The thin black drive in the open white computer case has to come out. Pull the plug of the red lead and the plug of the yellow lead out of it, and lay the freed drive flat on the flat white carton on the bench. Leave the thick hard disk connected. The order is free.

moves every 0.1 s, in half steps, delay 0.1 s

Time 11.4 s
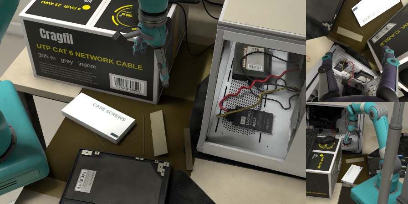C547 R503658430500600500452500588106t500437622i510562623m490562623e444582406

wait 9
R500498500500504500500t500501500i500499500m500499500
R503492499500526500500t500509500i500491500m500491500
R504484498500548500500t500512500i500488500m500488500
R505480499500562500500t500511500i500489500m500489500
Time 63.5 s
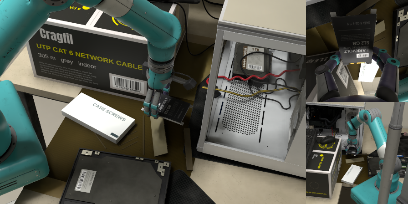C547 R504689428500600500456500410066t500458622i510539623m490539623e456591410

R420504494499508502500
R421506504500506500500
R425506513500506500500
R425508521501506503500
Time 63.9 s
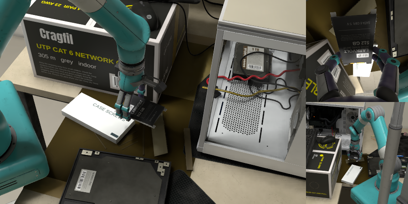C547 R487690428501600500452500413066t500458622i510539623m490539623e447585410

R426508523501506503500
R427510524499506502500
R427510524499506502500
R430510524502506501500
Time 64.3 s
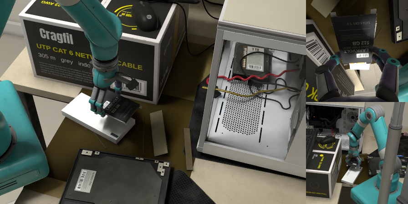C547 R474692433500600499448499414066t500458622i510539623m490539623e442582412

R442514519502506501500
R456522516
R472528511
R486526508
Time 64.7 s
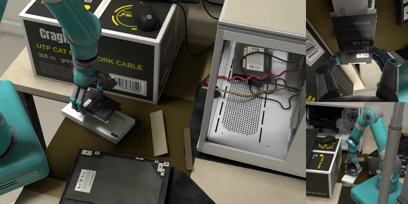C547 R462696437500600500445500416066t500458622i510539623m490539623e438582417

R494514503
hold
R500500500
hold
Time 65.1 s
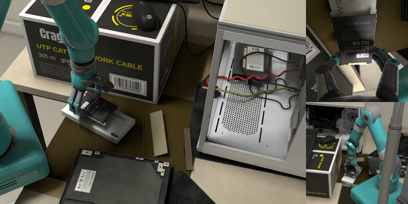C547 R461698437500600500445500416066t500458622i510539623m490539623e439583418

hold
R503508499
R506518497501500503500
R509522496502500504500
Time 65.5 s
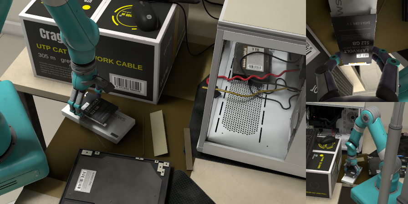C547 R462700437499600500445500416066t500458622i510539623m490539623e439583418

R508518498502500504500
R503514499
R501512498
R501510498
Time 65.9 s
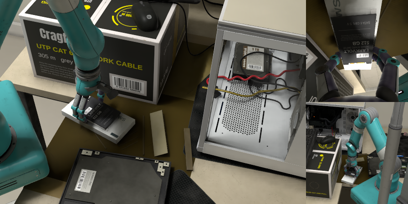C547 R463704437497600501445499416066t500458622i510539623m490539623e444587420

R500506500
hold
R502506501
hold
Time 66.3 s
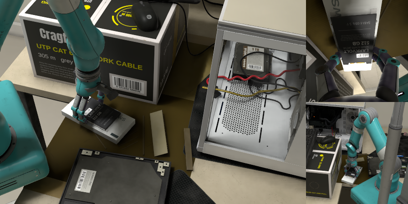C547 R463704437497600500445499416066t500458622i510539622m490539623e444587420

hold
R500504500t500510500i500492500m500492500
Rt500499500i500500501m500500501
R500502500t500498500i500502500m500502500
Rt500498500i500503500m500503500
Rt500497500i500505500m500504500
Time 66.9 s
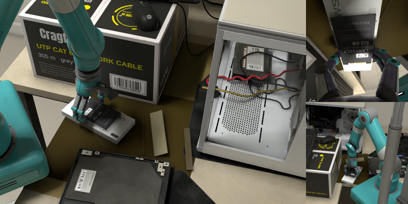C547 R463704437497600500445499416070t500456622i510539622m490541623e444587420

Rt500493500i500510500m500508500
Rt500491500i500513500m500510500
R500498500t500494500i500512500m500509500
R500480500i500505500m500505499
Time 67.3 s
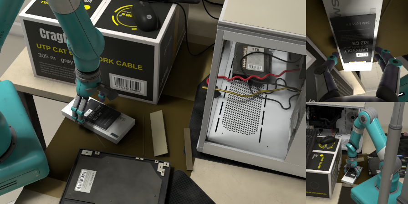C547 R463704437497600501446499416086t500448622i510550623m490549624e444587420

R500460500
R501446498i500498501
R506440494
R518434485500496500500i500499500
